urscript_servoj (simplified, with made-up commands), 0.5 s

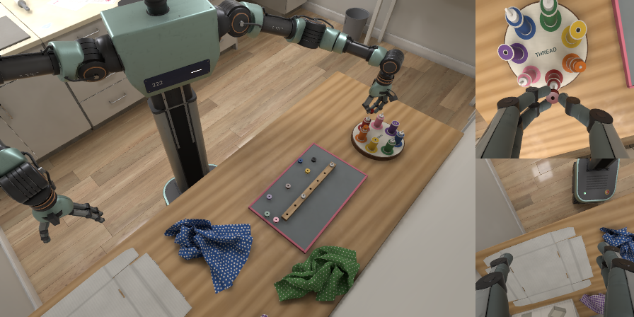R joints -19 111 111 -78 65 112, 415 -455 272, 0 0 -100, 0 100 0, 126, tips 0 -75 146, 12 74 147, -12 74 147. L joints 9 68 54 67 -84 51, 369 727 143, 0 0 -100, -10 -99 0, 9, tips 0 13 145, 12 -14 146, -12 -12 147. Torso joints 808. Base. Camera 964 -183 1056, -55 25 -80, 45 89 -3
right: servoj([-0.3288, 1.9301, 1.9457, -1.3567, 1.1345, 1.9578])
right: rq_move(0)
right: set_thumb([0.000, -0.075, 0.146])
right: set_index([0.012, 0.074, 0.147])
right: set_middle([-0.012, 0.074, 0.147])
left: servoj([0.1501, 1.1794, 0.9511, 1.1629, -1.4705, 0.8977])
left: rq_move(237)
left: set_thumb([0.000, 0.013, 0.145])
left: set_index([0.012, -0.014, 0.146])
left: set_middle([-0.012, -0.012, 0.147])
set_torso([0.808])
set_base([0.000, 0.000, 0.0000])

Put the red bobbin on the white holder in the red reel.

right: servoj([-0.3282, 1.9291, 1.9459, -1.3575, 1.1355, 1.9579])
left: servoj([0.1867, 1.1180, 0.8928, 1.0983, -1.4425, 0.8626])
left: rq_move(255)
left: set_thumb([0.000, 0.004, 0.142])
left: set_index([0.012, -0.008, 0.144])
left: set_middle([-0.012, -0.005, 0.144])
set_base([0.000, 0.000, -0.0001])
